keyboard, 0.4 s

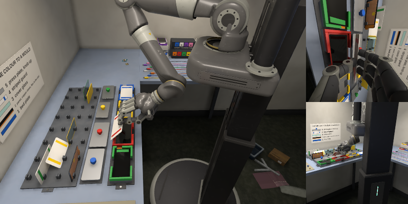R -107 609 691, -78 63 -6, -63 -78 -4, 0, tips 0 -11 176, 30 10 178, 0 10 178, -30 8 178. Base. Camera 712, 2 59 80, 100 -4 0

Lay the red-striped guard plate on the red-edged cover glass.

> d14 f5 j1
